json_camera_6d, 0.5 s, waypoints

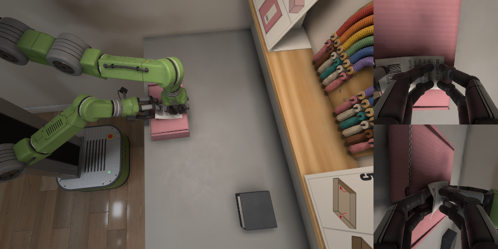R -124 -65 770, 78 -4 62, 54 -46 -71, 11, tips 18 -14 148, 18 13 146, -18 14 146, -18 -13 146. L -39 -68 783, 7 34 94, 99 -13 -2, 6, tips 18 11 146, 18 -11 146, -18 -11 146, -18 10 146. Base. Camera 799, -2 -35 -94
{"right": {"position": [-0.124, -0.065, 0.770], "rotation": [-0.313, -0.889, 0.335, 0.537, -0.456, -0.709], "gripper": 0.011, "thumb": [0.018, -0.014, 0.148], "index": [0.018, 0.013, 0.146], "middle": [-0.018, 0.014, 0.146], "ring": [-0.018, -0.013, 0.146]}, "left": {"position": [-0.039, -0.068, 0.783], "rotation": [-0.114, -0.932, 0.345, 0.991, -0.130, -0.022], "gripper": 0.006, "thumb": [0.018, 0.011, 0.146], "index": [0.018, -0.011, 0.146], "middle": [-0.018, -0.011, 0.146], "ring": [-0.018, 0.010, 0.146]}, "base": [0.000, 0.000, 0.000]}

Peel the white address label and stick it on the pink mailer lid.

{"right": {"position": [-0.138, -0.064, 0.768], "rotation": [-0.405, -0.855, 0.325, 0.516, -0.507, -0.690], "gripper": 0.015, "thumb": [0.018, -0.015, 0.146], "index": [0.018, 0.016, 0.146], "middle": [-0.018, 0.016, 0.146], "ring": [-0.018, -0.015, 0.146]}, "left": {"position": [-0.040, -0.065, 0.792], "rotation": [-0.115, -0.932, 0.344, 0.991, -0.129, -0.017], "gripper": 0.005, "thumb": [0.018, 0.010, 0.147], "index": [0.018, -0.011, 0.147], "middle": [-0.018, -0.012, 0.148], "ring": [-0.018, 0.013, 0.147]}, "base": [0.000, 0.000, 0.000]}
